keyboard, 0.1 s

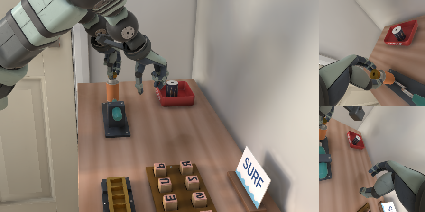R -11 422 998, 0 100 0, 73 0 68, 45, tips 13 10 104, 20 68 105, 5 68 105, -9 33 56. L -127 475 1220, 0 100 0, -20 0 -98, 31, tips 13 -17 104, 20 -60 105, 5 -61 105, -8 -34 55. Base. Camera 1415, 1 43 90, 100 -3 0

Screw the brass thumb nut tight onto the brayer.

R> x1 L> q1 x7 index 0 1 0 middle 0 -2 0
